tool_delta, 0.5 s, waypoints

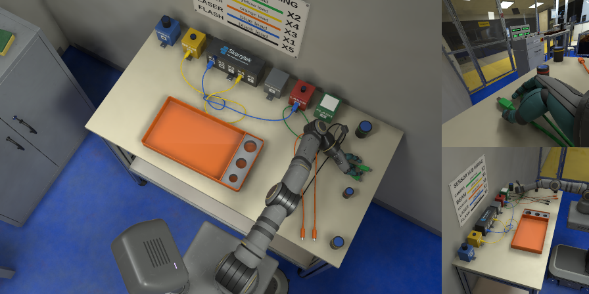R 439 1602 496, 84 55 0, 0 -1 -100, 17, tips 13 19 104, 13 60 105, 5 36 62. Base. Camera 1619, -3 94 34, 100 3 0

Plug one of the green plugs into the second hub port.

R495501467501501501501t500500500i500500500m500502503 B500500500
